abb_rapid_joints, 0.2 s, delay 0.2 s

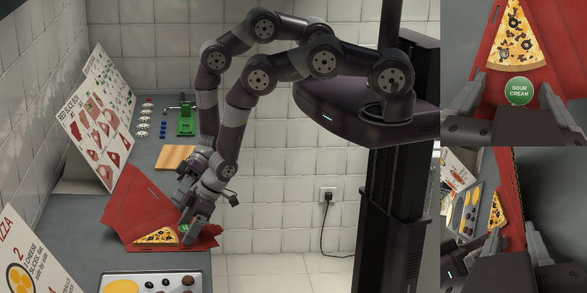R joints 16 76 36 73 -52 -63 45, 506 -157 957, 69 52 -50, 9 -75 -66, 37. L joints -30 78 19 70 35 -17 -16, 511 -34 920, 46 -8 -88, -18 -98 0, 85. Torso joints 971. Base. Camera 918 1354 1824, -31 -86 -41, -94 34 0
T_ROB_R: MoveAbsJ [16.2,76.0,35.9,72.6,-51.5,-62.7,45.1], vmax, fine, tool0;
T_ROB_R: g_MoveTo 37.3;
T_ROB_L: MoveAbsJ [-30.4,77.7,19.5,70.1,34.6,-16.7,-15.9], vmax, fine, tool0;
T_ROB_L: g_MoveTo 85.0;
Set_torso [971.5];
Set_base [0.0,0.0,0.0];

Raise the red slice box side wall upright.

T_ROB_R: MoveAbsJ [9.7,73.4,42.3,73.8,-39.0,-64.5,21.7], vmax, fine, tool0;
T_ROB_R: g_MoveTo 25.2;
T_ROB_L: MoveAbsJ [-30.6,78.4,19.0,70.1,35.7,-16.7,-17.1], vmax, fine, tool0;
T_ROB_L: g_MoveTo 85.7;
Set_base [-0.1,-0.1,0.0];
